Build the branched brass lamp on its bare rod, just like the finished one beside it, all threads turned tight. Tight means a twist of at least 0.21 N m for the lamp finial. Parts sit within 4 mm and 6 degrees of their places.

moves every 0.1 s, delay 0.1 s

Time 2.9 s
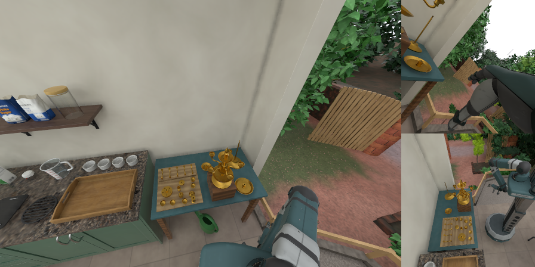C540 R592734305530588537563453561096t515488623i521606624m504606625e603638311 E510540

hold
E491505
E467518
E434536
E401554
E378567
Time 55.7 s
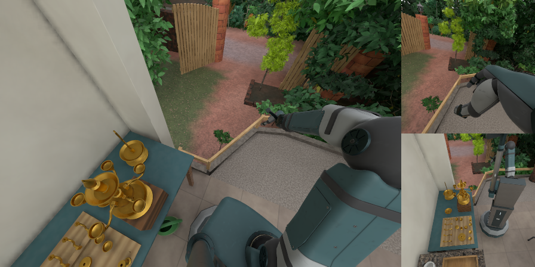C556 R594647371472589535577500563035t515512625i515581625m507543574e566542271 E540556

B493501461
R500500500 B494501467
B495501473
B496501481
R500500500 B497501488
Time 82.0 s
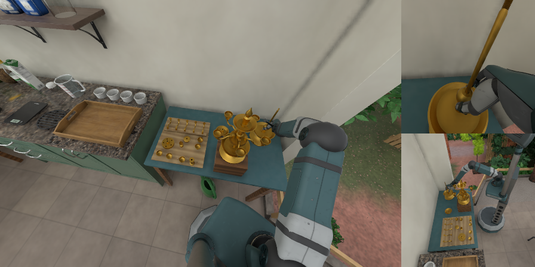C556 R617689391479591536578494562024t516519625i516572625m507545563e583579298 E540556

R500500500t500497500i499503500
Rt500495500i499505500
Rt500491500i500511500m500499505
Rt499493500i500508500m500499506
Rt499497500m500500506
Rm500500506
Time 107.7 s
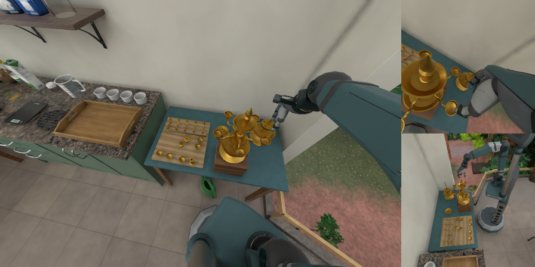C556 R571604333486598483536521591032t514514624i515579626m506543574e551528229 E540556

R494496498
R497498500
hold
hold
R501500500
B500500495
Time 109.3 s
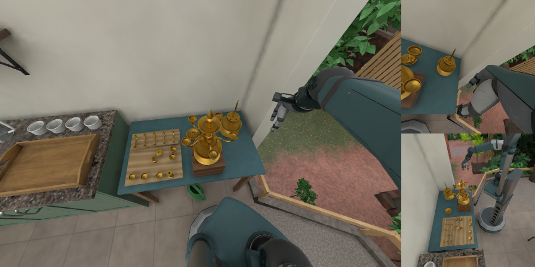C556 R570603332486597482535522591032t515514624i515579626m506543574e551528229 E540556

B495500422
R501500500 B495500425
B495500429
B495500435
B496500443
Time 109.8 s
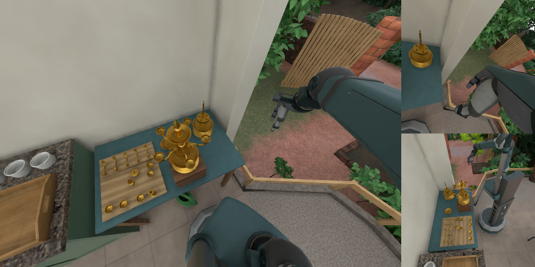C556 R570603332486597482535522591032t514514624i515579626m506543574e551528229 E540556

B497500452
R500500500 B498500462
B498500473
B499500484
R499500500 B498500493
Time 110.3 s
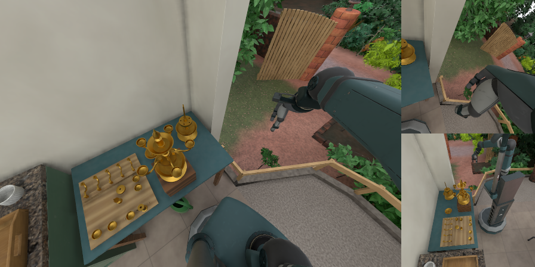C556 R570603332486597482535522591032t514514624i515579626m506543574e551528229 E540556

B495500492
B488500481
B480501467
R500499498 B473501454
R500499498 B467502445
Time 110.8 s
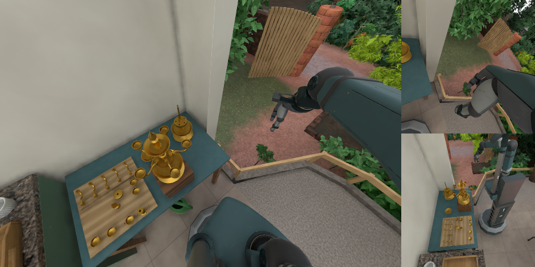C556 R570603332486597482535522591032t515514624i515579626m506543574e552528230 E540556

B462502437
B459503431
R500499499 B456503426
R501500500 B454503423
B454504423
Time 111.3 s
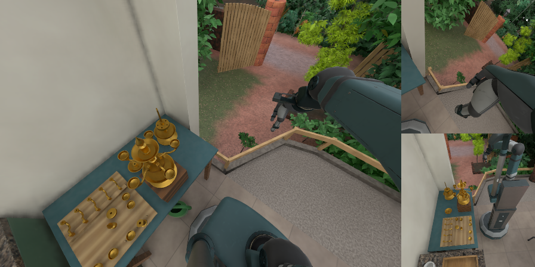C556 R570603332486597482535522591032t515514624i515579626m506543574e552528231 E540556

B455504425
B457503431
B461503438
B466502444
B472502454
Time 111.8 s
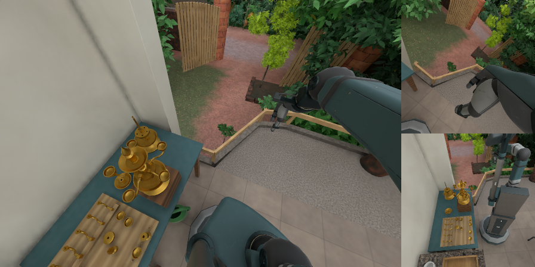C556 R570602332486597482535522591032t514514624i515579626m506543574e552528231 E540556

R500500501 B479501465
B486501477
B493501489
R500501501 B497501500
B497501511
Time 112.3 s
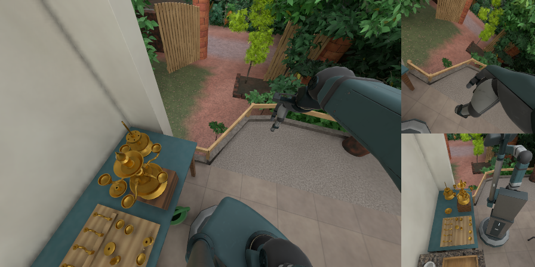C556 R570603332486597482535522591032t515514624i515579626m506543574e551528229 E540556

R500500500 B494501521
R499499499 B491501532
B488500542
B485500551
B482500558
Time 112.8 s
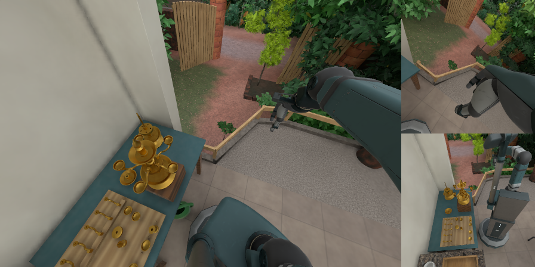C556 R570603332486597482535522591032t515514624i515579626m506543574e552528229 E540556

R499499500 B481500566
B479499574
B477499579
B476499582
B476498585
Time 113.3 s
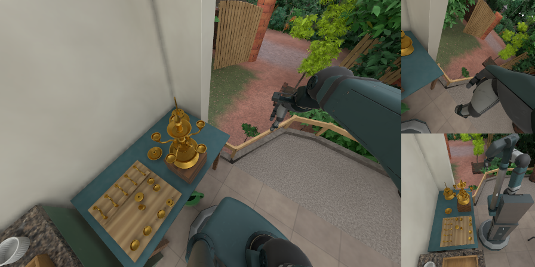C556 R570602332486597482535522591032t515514624i515579626m506543574e552528229 E540556

R500500499 B476498587
B475498586
B476498583
B477498580
B478498575
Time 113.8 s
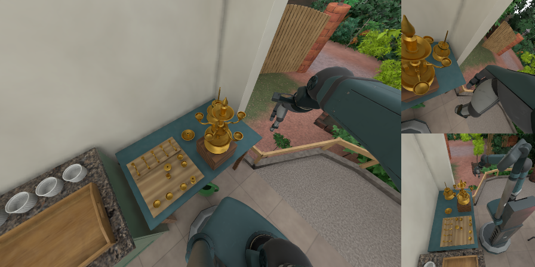C556 R570602332486597482535522591032t515514624i515579626m506543574e551528229 E540556

B479498569
R500500500 B482499562
B484499553
B487499544
R501500500 B489499535
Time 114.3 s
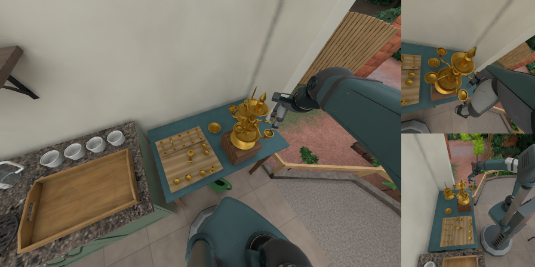C556 R570603332486597482535522591032t515514624i515579626m506543574e551528229 E540556

B492499524
B495499514
R501500500
hold
hold
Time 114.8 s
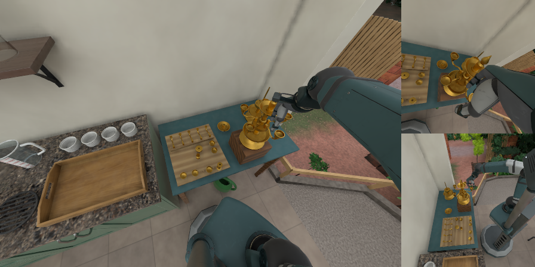C556 R570602332486597482535522591032t515514624i515579626m506543574e551528229 E540556

hold
hold
B500500500
Rt501496501i501505501m500500507
Rt500488501i503515501m499506525
Rt500479500i505519500m498530545
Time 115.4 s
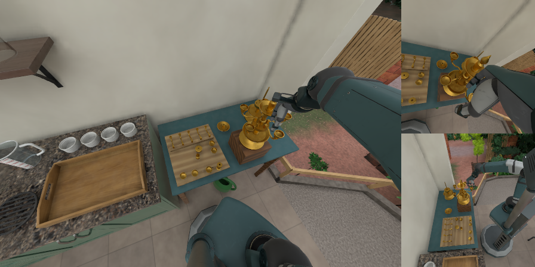C556 R570603332486597482535522591034t515513625i515581626m506543576e551528229 E540556

Rt500479498i505517498m498555542
Rt501486497i503512497m499551523
Rm500531506
Rm500516500
hold
